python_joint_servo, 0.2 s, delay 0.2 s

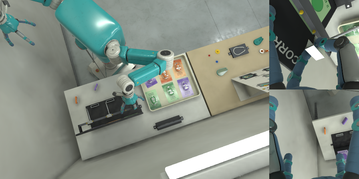R joints 148 41 -83 67 141 -116 -21, 332 -69 497, 0 0 -100, 0 100 0, 126, tips 0 -73 123, 72 0 123, 0 72 123, -72 0 123. L joints 97 142 -64 131 97 -100 85, 221 572 295, 23 43 -87, -19 -86 -48, 11, tips 0 12 122, 76 0 122, 0 -12 121, -75 0 122. Torso joints 336. Base. Camera 243 604 1201, -11 -10 -99, -67 74 0
right.servo_j([2.580, 0.723, -1.448, 1.164, 2.469, -2.019, -0.371])
right.gripper.move(0.126)
right.move_thumb(0.000, -0.073, 0.123)
right.move_index(0.072, 0.000, 0.123)
right.move_middle(0.000, 0.072, 0.123)
right.move_ring(-0.072, 0.000, 0.123)
left.servo_j([1.689, 2.478, -1.120, 2.294, 1.688, -1.741, 1.489])
left.gripper.move(0.011)
left.move_thumb(0.000, 0.012, 0.122)
left.move_index(0.076, 0.000, 0.122)
left.move_middle(0.000, -0.012, 0.121)
left.move_ring(-0.075, 0.000, 0.122)
torso.move(0.336)
base.move(0.000, 0.000, 0.000)

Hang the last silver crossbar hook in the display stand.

right.servo_j([2.579, 0.723, -1.448, 1.162, 2.469, -2.019, -0.372])
left.servo_j([1.667, 2.421, -1.114, 2.322, 1.659, -1.725, 1.529])
left.gripper.move(0.000)
left.move_thumb(0.000, -0.015, 0.100)
left.move_middle(0.000, 0.023, 0.091)
